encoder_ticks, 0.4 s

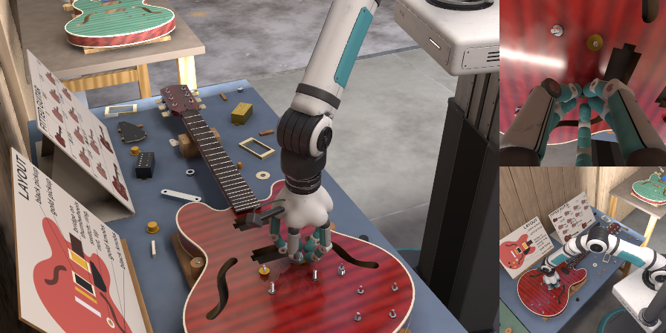R joints -43 60 81 0 39 163, 507 423 93, 0 0 -100, -50 -86 0, 17, tips 0 -16 146, 15 -6 146, 10 13 145, -8 16 146, -16 -5 145. Torso joints 884. Base. Camera 691 1168 802, -11 -82 -56, -99 15 -3
1556,2730,2966,2052,2492,3906,17,0,-16,146,15,-6,146,10,13,145,-8,16,146,-16,-5,145,884,0,0,2048

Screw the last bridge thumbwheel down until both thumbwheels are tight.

1560,2720,2951,2044,2518,3529,21,0,-19,147,18,-6,147,11,15,146,-11,15,147,-17,-5,146,884,0,0,2048
